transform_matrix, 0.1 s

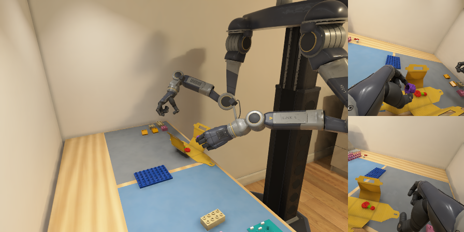R 462 -264 905, -1 50 -87, 100 2 0, 30, tips 16 16 107, 16 78 107, 7 44 74, -10 40 66, -21 39 59. L 420 -4 871, 15 -80 -58, -98 -18 0, 12, tips 15 -27 124, 15 -64 125, 6 -44 73, -10 -41 65, -21 -39 58. Base. Camera 824 698 1263, -35 -88 -33, -92 39 -5
right matrix: -0.020 1.000 -0.008 0.462 0.868 0.022 0.496 -0.264 0.496 0.003 -0.868 0.905; gripper: 0.030; thumb: 0.016 0.016 0.107; index: 0.016 0.078 0.107; middle: 0.007 0.044 0.074; ring: -0.010 0.040 0.066; little: -0.021 0.039 0.059
left matrix: 0.105 -0.983 0.150 0.420 -0.570 -0.183 -0.801 -0.004 0.815 -0.001 -0.580 0.871; gripper: 0.012; thumb: 0.015 -0.027 0.124; index: 0.015 -0.064 0.125; middle: 0.006 -0.044 0.073; ring: -0.010 -0.041 0.065; little: -0.021 -0.039 0.058
base: 0.000 0.000 0.000

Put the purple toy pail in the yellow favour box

right little: -0.022 0.039 0.060
left matrix: 0.106 -0.983 0.150 0.421 -0.572 -0.184 -0.799 -0.006 0.813 -0.001 -0.582 0.867; gripper: 0.010; thumb: 0.015 -0.028 0.124; index: 0.015 -0.063 0.125
